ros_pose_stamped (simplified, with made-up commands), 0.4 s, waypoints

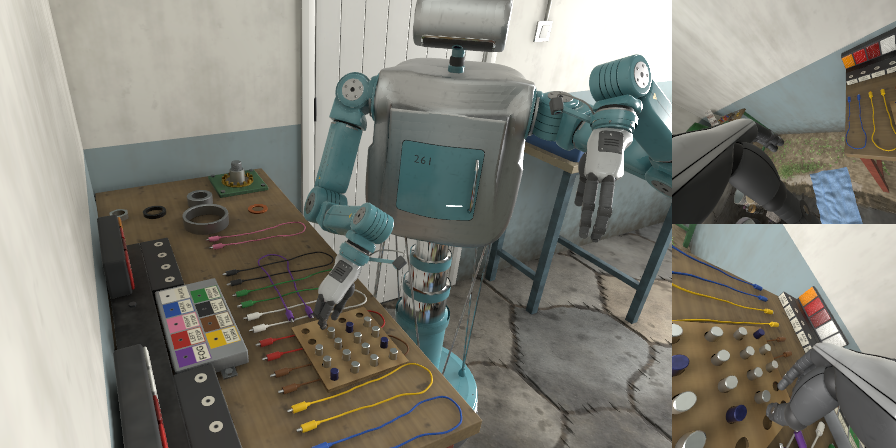R 516 -155 901, -3 -17 -98, 94 -34 3, 12, tips 15 28 124, 15 66 125, 6 43 74. L 489 265 1215, 0 0 -100, -100 0 0, 96, tips 15 12 123, 21 -106 124, 4 -106 125. Base. Camera 1286 83 1578, -84 -25 -49, -30 95 3
right_pose: {position: {x: 0.5164, y: -0.1546, z: 0.9009}, orientation: {x: 0.817, y: 0.570, z: -0.063, w: 0.063}}
right_gripper: {position: 0.0118}
right_thumb: {thumb_x: 0.0147, thumb_y: 0.0279, thumb_z: 0.1241}
right_index: {index_x: 0.0153, index_y: 0.0661, index_z: 0.1253}
right_middle: {middle_x: 0.0065, middle_y: 0.0433, middle_z: 0.0738}
left_pose: {position: {x: 0.4893, y: 0.2648, z: 1.2148}, orientation: {x: 0.707, y: -0.707, z: 0.000, w: 0.000}}
left_gripper: {position: 0.0960}
left_thumb: {thumb_x: 0.0152, thumb_y: 0.0120, thumb_z: 0.1231}
left_index: {index_x: 0.0212, index_y: -0.1057, index_z: 0.1242}
left_middle: {middle_x: 0.0041, middle_y: -0.1062, middle_z: 0.1253}
base: {forward: 0.0000, left: 0.0000, turn_left: 0.000}

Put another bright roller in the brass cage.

right_pose: {position: {x: 0.5184, y: -0.1494, z: 0.8791}, orientation: {x: 0.817, y: 0.569, z: -0.063, w: 0.063}}
right_gripper: {position: 0.0117}
right_thumb: {thumb_x: 0.0148, thumb_y: 0.0276, thumb_z: 0.1241}
right_index: {index_x: 0.0147, index_y: 0.0655, index_z: 0.1251}
right_middle: {middle_x: 0.0064, middle_y: 0.0434, middle_z: 0.0740}
